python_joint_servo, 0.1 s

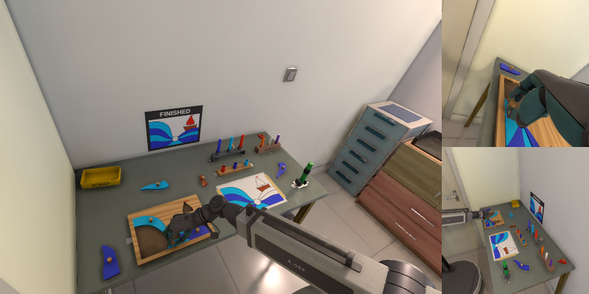R joints -37 71 31 59 -53 -78, 404 459 41, -11 30 -95, 6 95 29, 19, tips 14 29 122, 23 63 123, 6 64 123, -8 30 70, -17 30 62. Torso joints 640. Base. Camera -16 466 851, 75 -22 -62, -18 -97 14
arm.servo_j([-0.646, 1.246, 0.031, 1.032, -0.919, -1.368])
arm.gripper.move(0.019)
arm.move_thumb(0.014, 0.029, 0.122)
arm.move_index(0.023, 0.063, 0.123)
arm.move_middle(0.006, 0.064, 0.123)
arm.move_ring(-0.008, 0.030, 0.070)
arm.move_little(-0.017, 0.030, 0.062)
torso.move(0.640)
base.move(0.000, 0.000, 0.000)

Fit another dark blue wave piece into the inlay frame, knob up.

arm.servo_j([-0.649, 1.273, 0.026, 1.015, -0.932, -1.337])
arm.gripper.move(0.032)
arm.move_thumb(0.014, 0.024, 0.122)
arm.move_index(0.024, 0.072, 0.123)
arm.move_middle(0.006, 0.071, 0.123)
arm.move_ring(-0.009, 0.031, 0.074)
arm.move_little(-0.017, 0.032, 0.067)
